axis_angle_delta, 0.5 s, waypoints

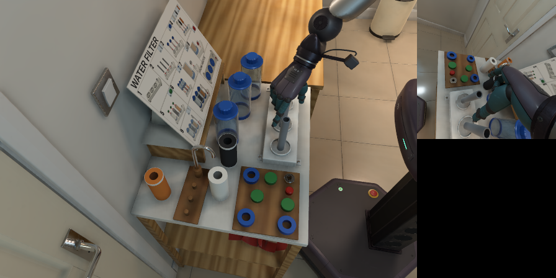R 429 -3 221, -1 3 -100, 60 80 2, 72, tips 15 -13 123, 16 106 124, 7 44 74, -10 40 66, -22 39 60. Base. Camera 484 546 868, 19 -54 -82, -98 -20 -9

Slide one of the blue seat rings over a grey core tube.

position: 2.0 0.4 2.8; rotation: 0.25 -0.10 -0.96 22.3; gripper: 6.9; thumb: 0.0 0.3 0.1; index: 0.0 0.0 0.0; middle: 0.0 0.0 0.0; ring: 0.0 0.0 -0.2; little: 0.0 0.0 0.0
base: 0.0 -0.1 0.0
